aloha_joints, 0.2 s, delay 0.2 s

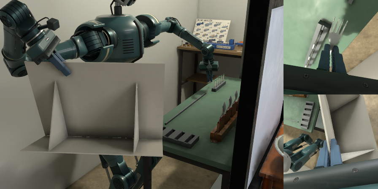R joints 118 108 -76 87 -64 115 -30, 259 -557 392, 37 46 -81, 47 -84 -26, 3. L joints 84 98 -110 105 67 -65 -62, 304 576 71, 5 26 -96, -97 -20 -10, 6. Torso joints 410. Base. Camera 915 -1136 623, -52 78 -34, 84 55 -1
[1.462, 1.713, -1.917, 1.830, 1.163, -1.136, -1.090, 0.05, 2.053, 1.881, -1.329, 1.521, -1.116, 2.000, -0.522, 0.03, 0.410, 0.000, 0.000, 0.000]

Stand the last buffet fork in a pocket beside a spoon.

[1.530, 1.734, -1.858, 1.905, 1.277, -1.172, -0.837, 0.00, 2.055, 1.880, -1.325, 1.518, -1.111, 2.001, -0.521, 0.00, 0.409, 0.000, 0.000, 0.000]
